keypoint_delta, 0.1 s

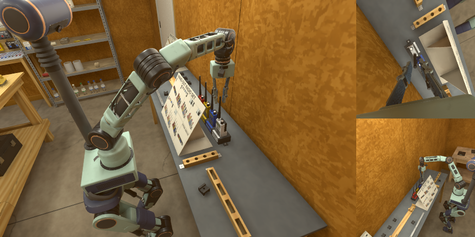R 160 490 772, -1 100 -1, -100 -1 -4, 26. Base. Camera 1590, -5 61 79, 100 9 0

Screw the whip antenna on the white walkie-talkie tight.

R498507501494499521506500480
